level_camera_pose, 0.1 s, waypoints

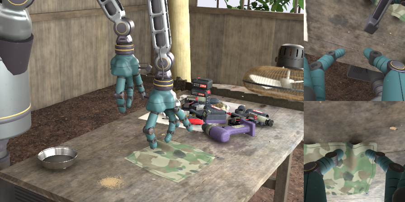R 54 689 1689, -1 100 1, 64 0 77, 67, tips 0 -49 232, 37 164 206, 0 47 234, -37 164 206. L -107 570 1805, 2 100 -2, -25 -1 -97, 56, tips 0 43 232, 37 -158 212, 0 -41 235, -37 -164 207. Camera 718, 1 29 96, 100 -2 0
R513672672499600501564500577067t500500500i500500500m500500500r500500500 L473642701502600498475499403056t500500500i500500500m500500500r500500500

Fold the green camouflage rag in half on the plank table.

R514673672499600500564500577094t500484500m500515500 L473643701503600497475498403055i500495495r500500499
